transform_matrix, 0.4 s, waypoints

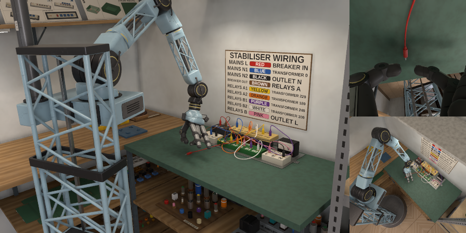R 517 -141 897, -33 6 -94, -50 -86 12, 25, tips 0 -25 158, 30 125 157, 0 23 160, -30 125 157. Camera -857 -792 1505, 85 45 -29, 45 -89 -5
matrix: 0.803 -0.498 -0.327 0.517 -0.507 -0.860 0.062 -0.141 -0.312 0.116 -0.943 0.897; gripper: 0.025; thumb: 0.000 -0.025 0.158; index: 0.030 0.125 0.157; middle: 0.000 0.023 0.160; ring: -0.030 0.125 0.157

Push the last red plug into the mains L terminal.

matrix: 0.832 -0.447 -0.329 0.523 -0.460 -0.887 0.043 -0.145 -0.311 0.115 -0.943 0.849; middle: 0.000 0.024 0.160
